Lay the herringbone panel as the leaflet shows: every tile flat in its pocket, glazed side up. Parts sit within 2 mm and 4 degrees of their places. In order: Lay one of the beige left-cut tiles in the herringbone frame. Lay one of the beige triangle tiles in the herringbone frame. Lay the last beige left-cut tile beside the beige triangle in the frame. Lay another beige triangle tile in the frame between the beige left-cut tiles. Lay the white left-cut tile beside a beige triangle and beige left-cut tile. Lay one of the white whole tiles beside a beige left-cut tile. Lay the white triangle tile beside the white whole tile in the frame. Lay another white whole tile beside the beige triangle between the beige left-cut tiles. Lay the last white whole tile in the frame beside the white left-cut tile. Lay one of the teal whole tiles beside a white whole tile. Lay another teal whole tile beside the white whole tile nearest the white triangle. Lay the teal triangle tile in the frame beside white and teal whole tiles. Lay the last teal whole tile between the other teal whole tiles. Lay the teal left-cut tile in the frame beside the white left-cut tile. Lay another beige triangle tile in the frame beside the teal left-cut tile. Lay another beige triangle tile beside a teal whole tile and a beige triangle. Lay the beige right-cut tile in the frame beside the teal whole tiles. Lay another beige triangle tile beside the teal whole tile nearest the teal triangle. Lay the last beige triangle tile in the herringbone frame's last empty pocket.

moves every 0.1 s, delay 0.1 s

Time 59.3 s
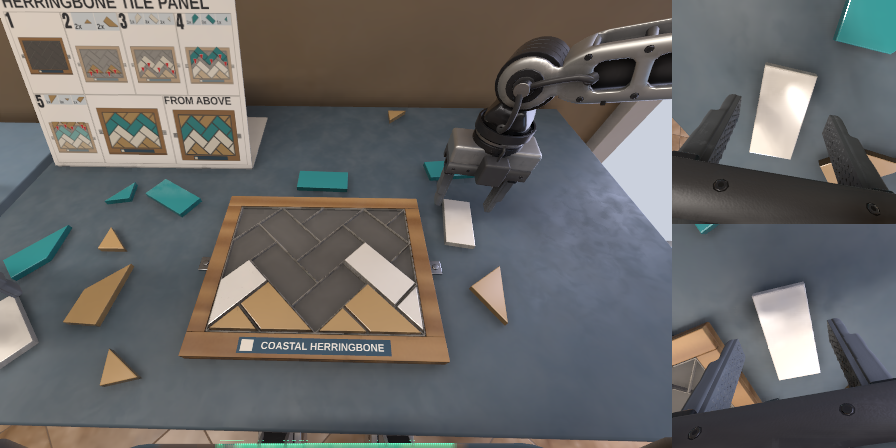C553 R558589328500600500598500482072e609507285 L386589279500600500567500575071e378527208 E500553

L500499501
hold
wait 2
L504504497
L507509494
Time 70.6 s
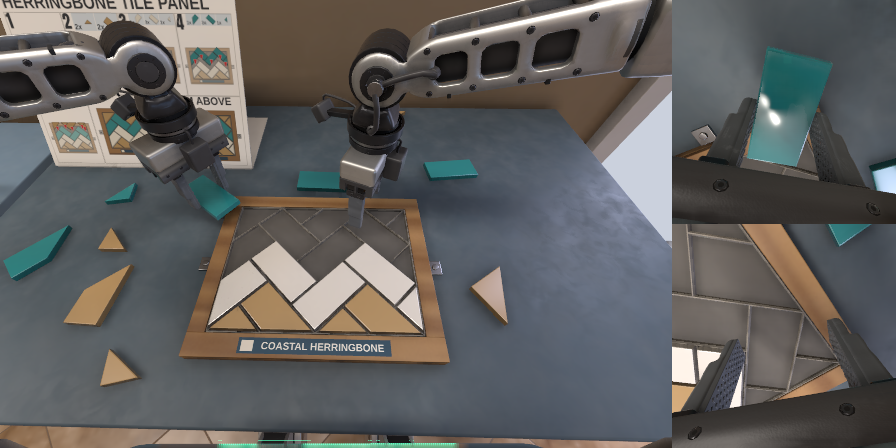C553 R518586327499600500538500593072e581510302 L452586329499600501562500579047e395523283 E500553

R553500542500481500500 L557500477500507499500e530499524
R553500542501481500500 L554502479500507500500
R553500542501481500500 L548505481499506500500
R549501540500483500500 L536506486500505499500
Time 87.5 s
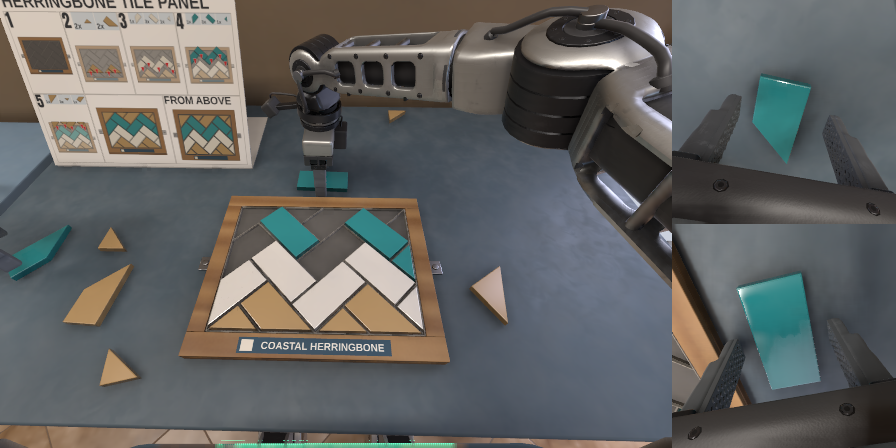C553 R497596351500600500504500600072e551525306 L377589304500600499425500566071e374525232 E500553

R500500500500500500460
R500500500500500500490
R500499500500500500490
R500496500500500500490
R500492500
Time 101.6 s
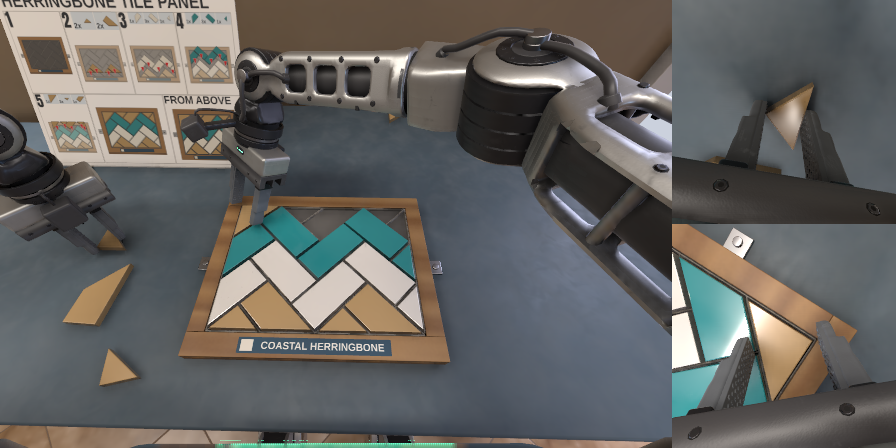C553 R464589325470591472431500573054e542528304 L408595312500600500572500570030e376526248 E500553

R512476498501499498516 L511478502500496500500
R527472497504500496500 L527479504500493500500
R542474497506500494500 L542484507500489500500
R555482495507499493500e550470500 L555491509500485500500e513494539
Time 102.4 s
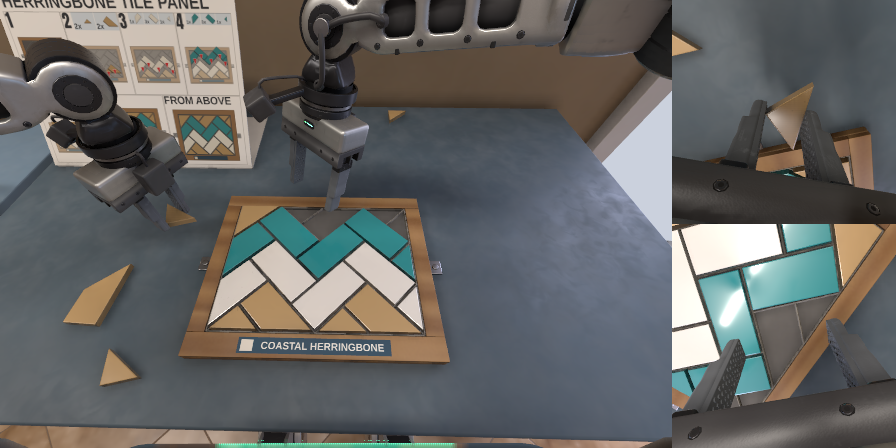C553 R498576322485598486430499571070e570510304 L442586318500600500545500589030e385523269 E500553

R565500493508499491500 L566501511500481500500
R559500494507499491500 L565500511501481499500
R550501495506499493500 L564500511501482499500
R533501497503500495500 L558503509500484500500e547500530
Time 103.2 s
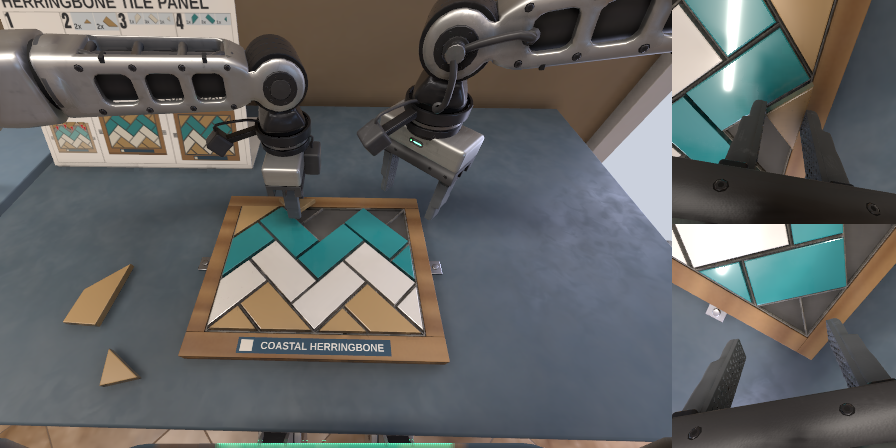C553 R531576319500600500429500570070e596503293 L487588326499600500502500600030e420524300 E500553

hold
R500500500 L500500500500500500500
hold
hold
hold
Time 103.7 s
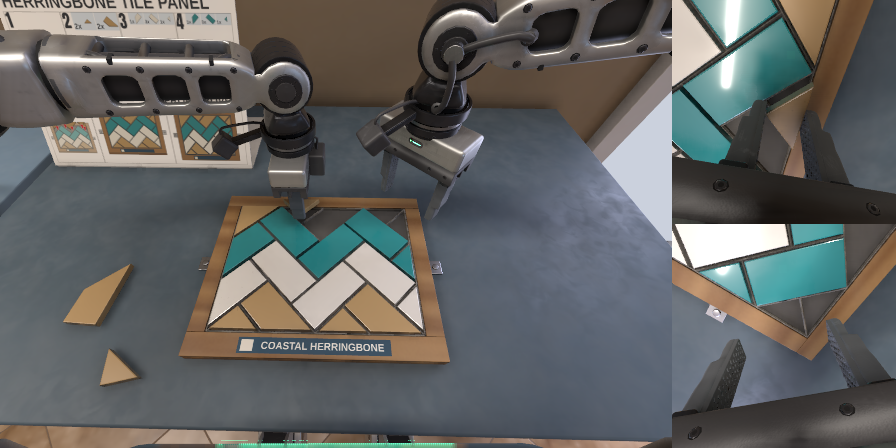C553 R531576319500600500429500570070e596503294 L488588326500600501501499600030e421524300 E500553

L500502500
L500505501
L500507501500501500500
L500507500
L500506499
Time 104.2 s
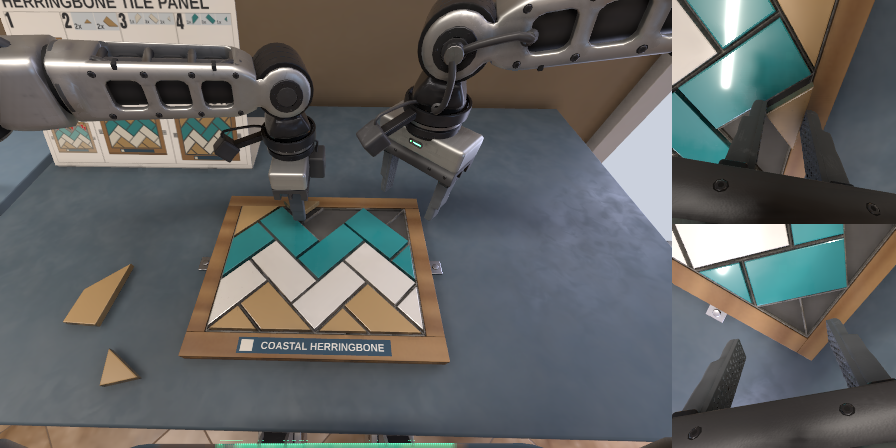C553 R531576319500600500429500570070e596503294 L488590326500600501502499600030e422525300 E500553

hold
L500501500
hold
hold
L500500500500500500510
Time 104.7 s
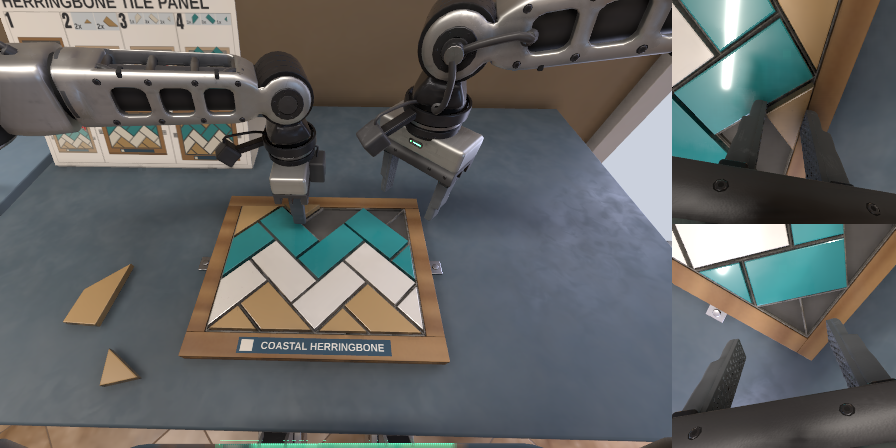C553 R531576319500600500429500570070e596503294 L488592326500600501502499600030e422526300 E500553

L500500500500500500509
hold
hold
L500498500
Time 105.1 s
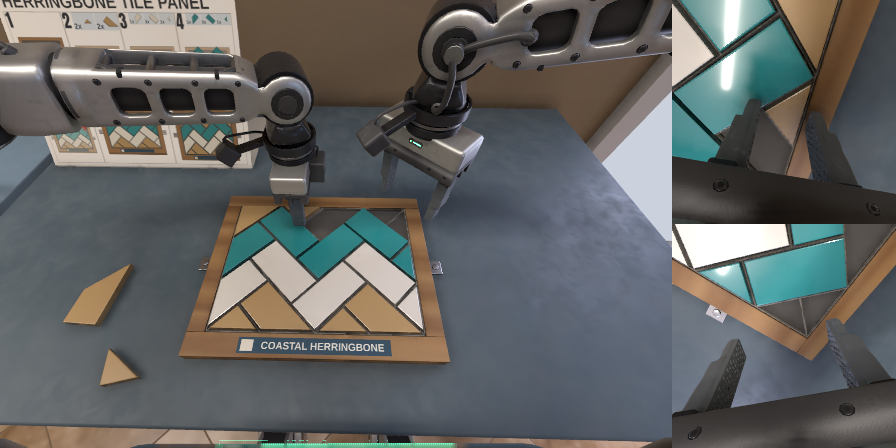C553 R531576319500600500429500570070e596503294 L488592326500600501502499600039e422526300 E500553

L500495500
R500500502501501500500 L497488499
R500500506501502500500 L492479496
R500499516500506500500 L484473490499500500540
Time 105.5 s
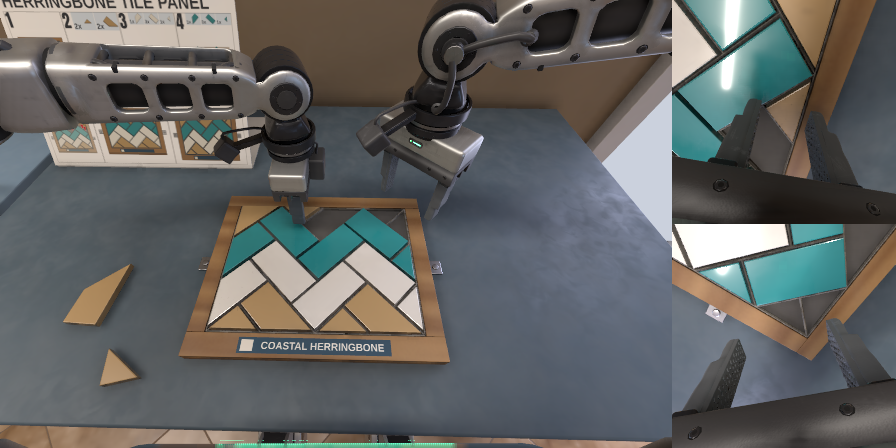C553 R531576320500600500430500571070e595503294 L487588326500600501502499600039e420523299 E500553

R500499529500512500500 L474472484499500500540
R499500539500516500500e484502509 L473476484500500500540
R499500542500518500500e481502510 L480484489500500500538
R499500535500515500500 L489492494
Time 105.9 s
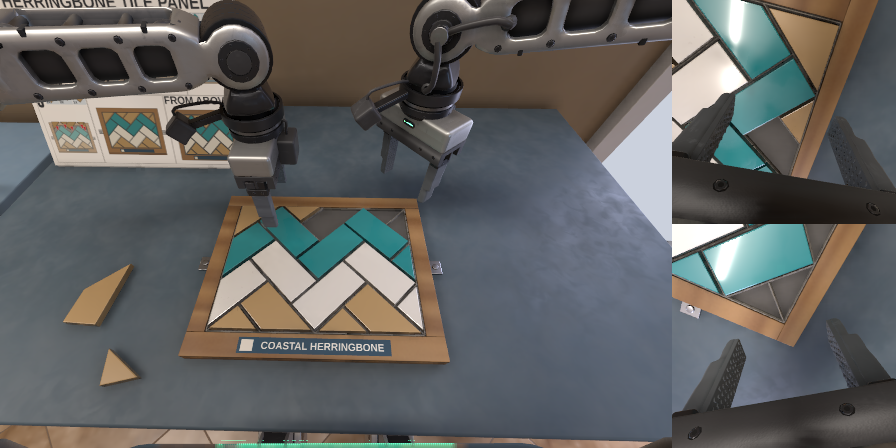C553 R530576333500600500444500583070e590504297 L478577320500600501502499600095e409519294 E500553

R500500522500509500500
R500500510501504500500
R500500504
hold
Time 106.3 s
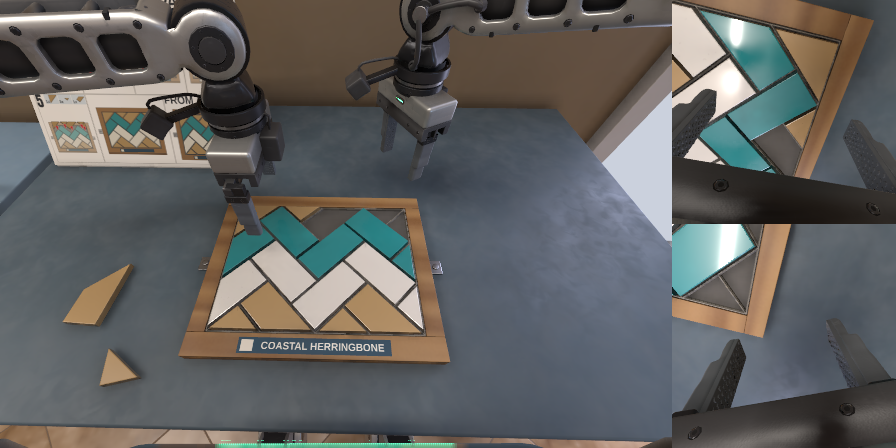C553 R530576341500600500454500589070e587505299 L476576319500600501502499600110e408519293 E500553

hold
hold
B495500502
B483500506
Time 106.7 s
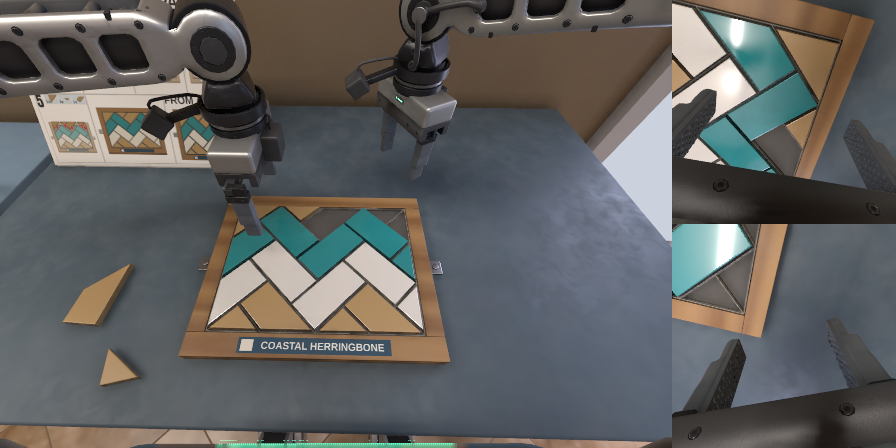C553 R530576341500600500454500589070e586505299 L476576319500600500502500600110e408519293 E500553

L500499499 B467500513
B457499517
B456499517
B467500513
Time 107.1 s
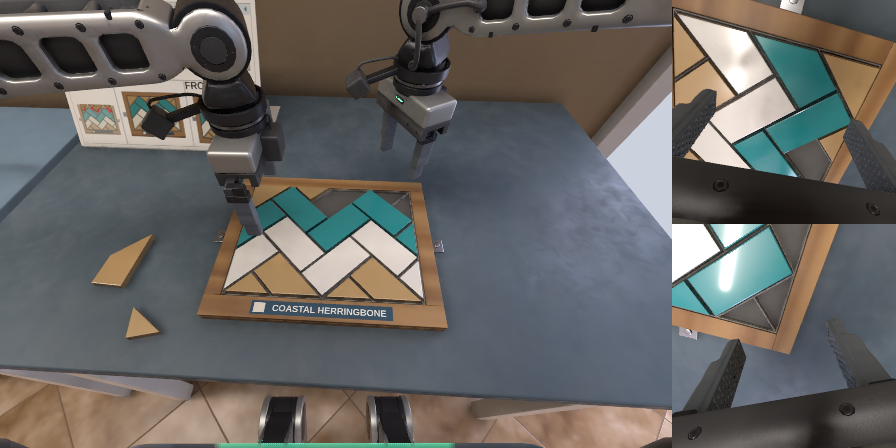C553 R530576341500600501454500589070e587505299 L476576319500600500502500600110e409519294 E500553

B484500507
B497500505
B502500512
B502500523
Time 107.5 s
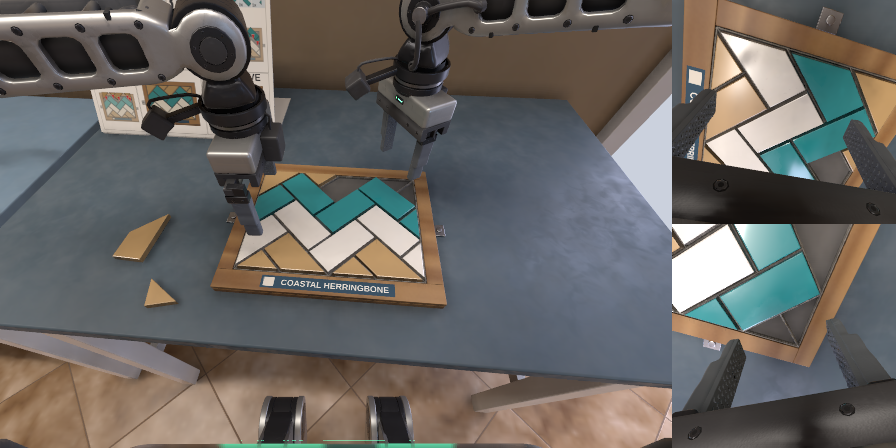C553 R530576341500600501454500589070e587505298 L476576319500600500502500600110e409519293 E500553

R498499499 B501500534
L499500500 B500500543
B500500552
L499500499 B499500559
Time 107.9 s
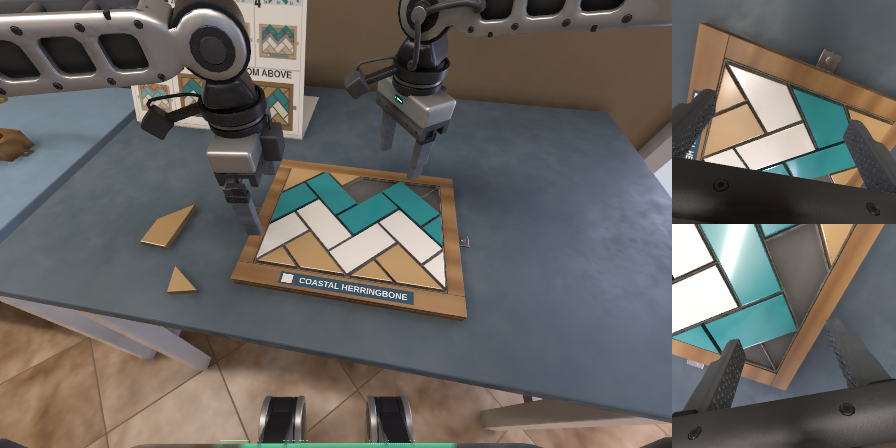C553 R530576341500600500454500589070e588505297 L476576319500600500502500600110e410519295 E500553

R499500500 B499500566
B500500572
B500500577
B500500580
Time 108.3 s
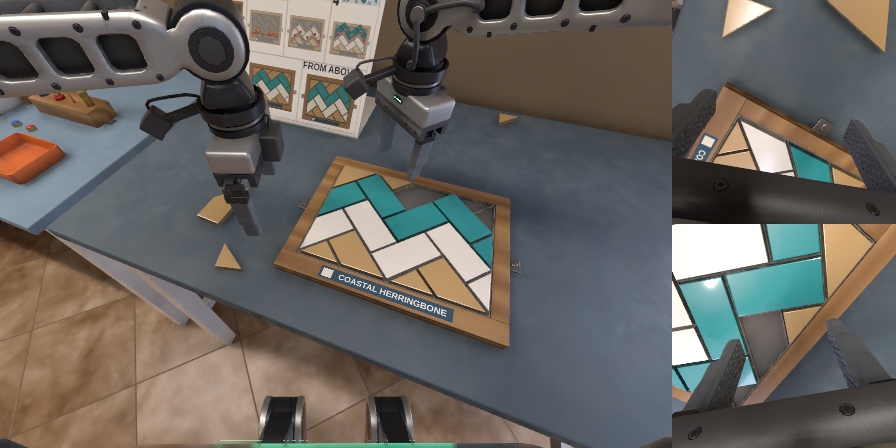C553 R530576341500600500454500589070e586505299 L476576319500600500502500600110e408519293 E500553

B500500581
B500500582
B500500581
L499500500 B500500579
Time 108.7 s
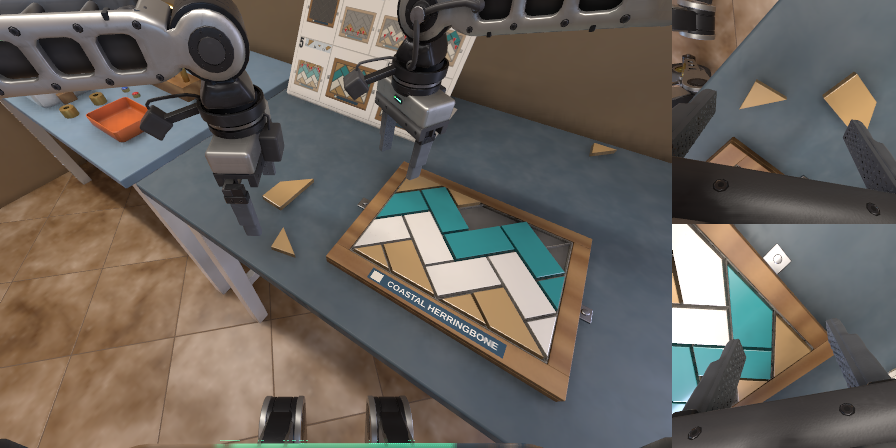C553 R530576341500600500454500589070e588505296 L476576319500600500502500600110e410519296 E500553

B500500576
L500500500 B500500571
B500500565
B500500558
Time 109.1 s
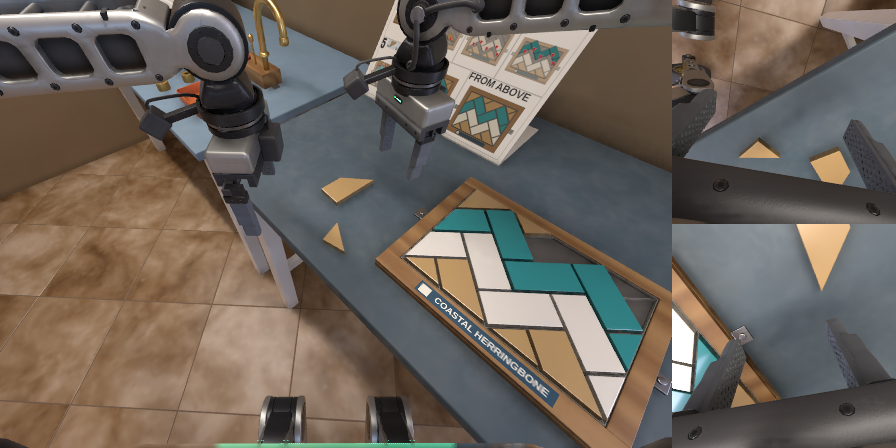C553 R530576341500600500454500589070e588505297 L476576319500600500502500600110e410519295 E500553

B500500550
L501500500 B500500542
R501500500 B500500532
B500500522
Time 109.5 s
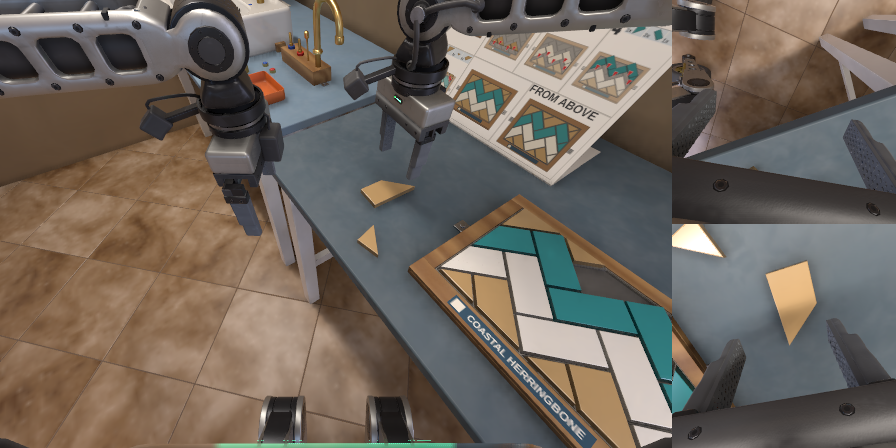C553 R530576341500600500454500589070e587505298 L476576319500600500502500600110e409519294 E500553

B500500512
R501500500 L501500500
hold
hold
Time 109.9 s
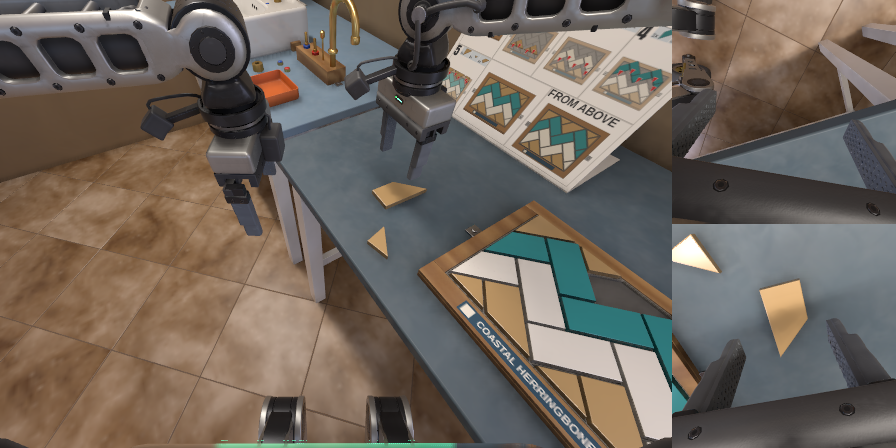C553 R530576341500600500454500589070e586505299 L476576319500600500502500600110e408519293 E500553

hold
hold
E493500
E470500
E437500
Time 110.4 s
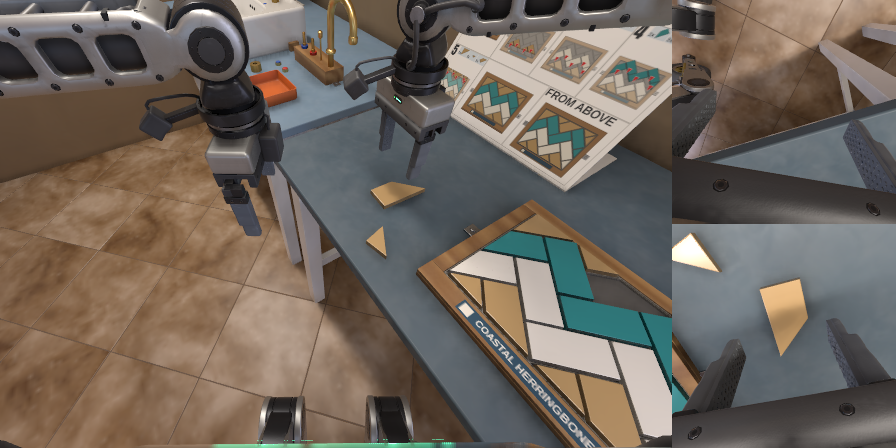C553 R526576342500600501451500587070e584505301 L473576318500600500499500600110e406519290 E498553

E403500
E379500
E370500
E377500
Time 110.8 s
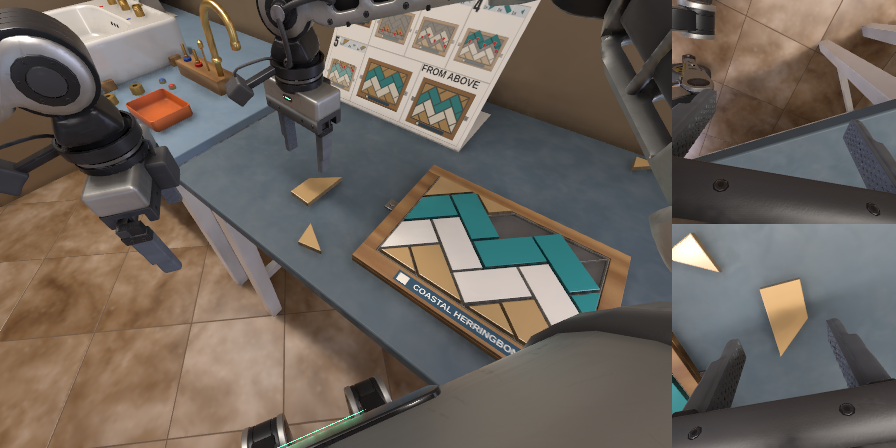C553 R483576342500600501422500563070e551505326 L442576300500600500462500592110e391519249 E476553

E400500
E435500
hold
hold
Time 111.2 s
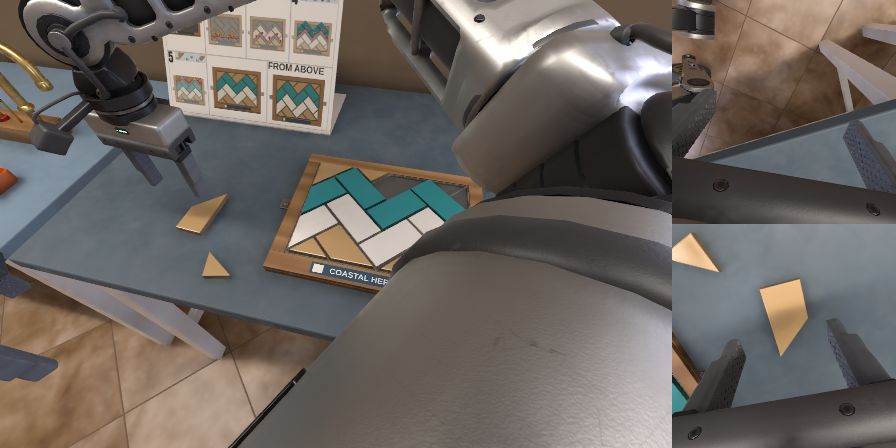C553 R438576323500600501403500526070e508505337 L419576268500600500427500569110e392519201 E452553

hold
hold
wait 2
R500500502
R500502503500499500500
